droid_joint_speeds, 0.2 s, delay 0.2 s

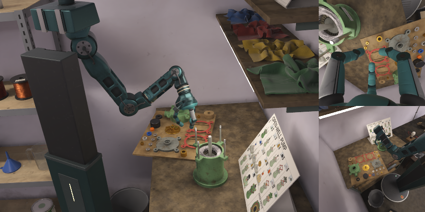R joints 50 19 105 -41 -105 -123, 285 -358 216, 0 -3 -100, 57 82 -2, 42, tips 0 -29 152, 25 14 152, -25 15 153. Torso joints 845. Base. Camera -928 -946 1041, 75 46 -47, 48 -87 -8

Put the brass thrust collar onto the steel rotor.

[-0.12, -0.14, -0.67, 0.04, 0.29, 0.86, 0.72, 0.000, 0.000, 0.000, 0.000, 0.000, 0.000, 0.000, 0.000, 0.000, 0.000, 0.000, 0.000, 0.00]
